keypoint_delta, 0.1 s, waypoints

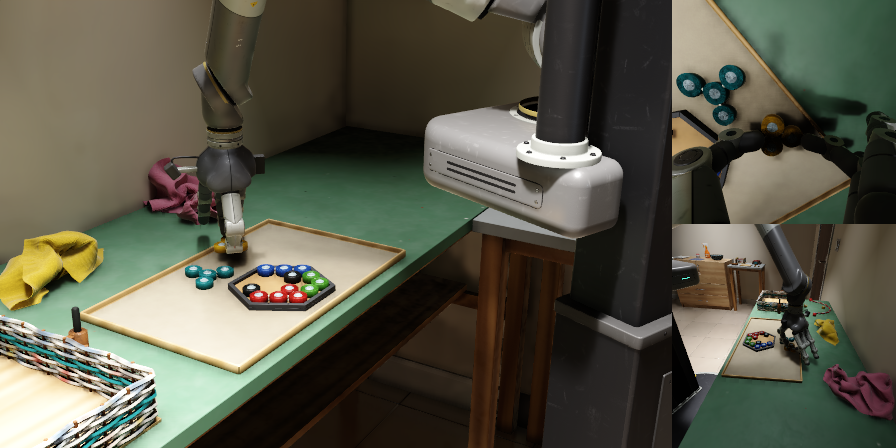R -184 555 1395, -1 100 3, -26 -3 96, 44, tips 0 -36 158, 30 111 168, 0 31 160, -30 109 168. Camera 589, 0 35 94, 100 0 0

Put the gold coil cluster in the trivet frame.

R500491500495500514504501486t500501499i500501499m500497499r500500500
